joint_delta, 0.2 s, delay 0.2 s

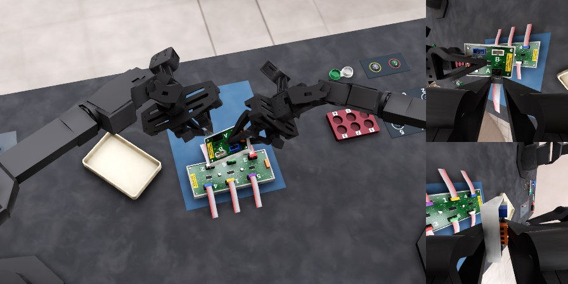R joints 51 16 97 54 41 13, 312 8 157, -5 77 -64, -4 64 77, 16. L joints 49 8 93 21 56 45, 324 67 189, 4 -51 -86, -5 86 -51, 16. Camera -100 137 959, 45 -9 -89, -12 -99 4

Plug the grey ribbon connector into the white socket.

R500500500500500500496 L488476527509499317496
